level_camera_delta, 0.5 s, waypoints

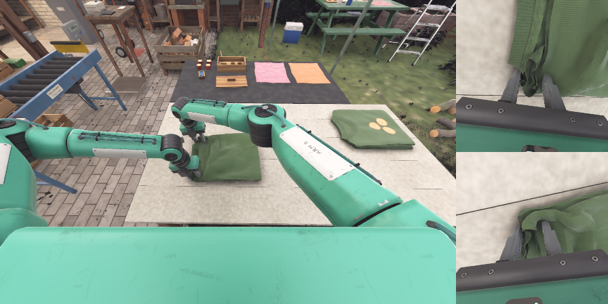R -146 608 512, 19 98 0, 98 -19 0, 32. L -149 608 310, 19 98 1, 98 -19 -1, 34. Base. Head 0 54. Camera 625, 0 81 58, 100 0 0

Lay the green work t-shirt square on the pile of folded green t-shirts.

R506501500500500500482 L507501500500500500482 B500500500 E500499
